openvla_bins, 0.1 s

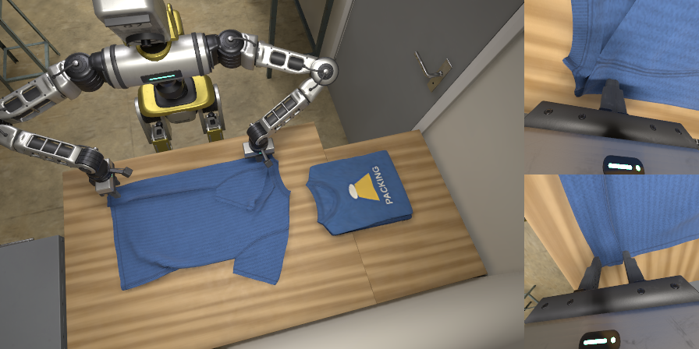R -508 51 1174, -2 44 90, 23 88 -42, 39. L -12 -61 1324, 1 36 93, -98 19 -7, 0. Base. Camera 1223, 3 -38 -93

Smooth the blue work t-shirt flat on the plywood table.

128 128 128 128 128 128 90 130 128 128 127 126 129 35 128 128 128
